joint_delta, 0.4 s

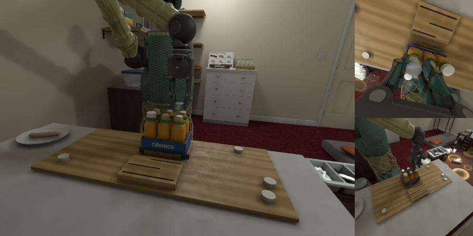R joints 129 12 46 94 -48 -60 72, 755 32 224, 0 0 -100, -29 -96 0, 32. Torso joints 558. Camera 1374 -22 373, -95 7 -32, 7 100 3

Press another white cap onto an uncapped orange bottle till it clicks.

R484494488502491522504468
